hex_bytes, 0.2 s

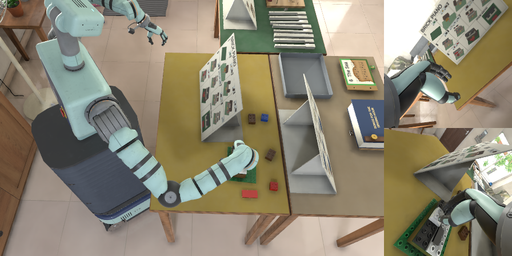R 184 1141 559, 0 100 0, 11 0 99, 14, tips 13 26 105, 18 50 106, 3 54 105. L -165 1055 1113, 0 100 0, -100 0 5, 39, tips 12 -13 104, 18 -65 105, 3 -65 105. Base. Camera 2014, 0 86 52, 100 0 0

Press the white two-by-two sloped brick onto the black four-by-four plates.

7FF800807800800800F548018258008007C97FB8007D0801800800800800800800839800800800800800800800800800800800800
